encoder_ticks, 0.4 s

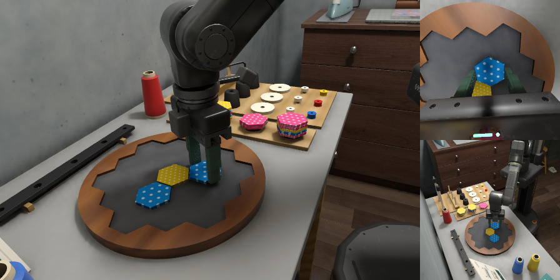R joints -25 62 69 0 49 -12, 630 191 34, 0 0 -100, -60 80 0, 54. Torso joints 508. Camera 556 608 334, 12 -85 -51, -99 -10 -7
1766,2755,2833,2048,2601,1907,54,508

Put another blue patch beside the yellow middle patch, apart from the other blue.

1767,2762,2830,2048,2598,1906,50,508
